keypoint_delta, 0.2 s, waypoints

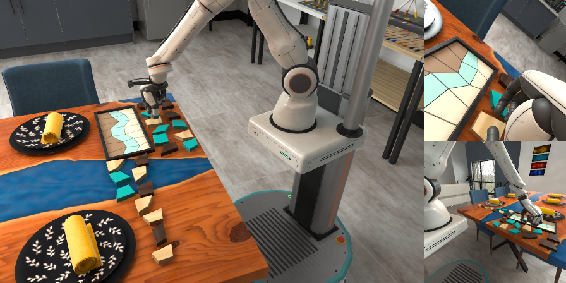R -253 759 1275, 4 100 -7, -42 8 90, 12, tips 24 42 155, 25 91 156, 9 62 106, -14 57 94, -30 56 85. Base. Camera 798, 0 57 82, 100 0 0

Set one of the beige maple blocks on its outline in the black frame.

R502505498502500495498500503t500499499i500500500m500500500r500500500l500500500 B500500500
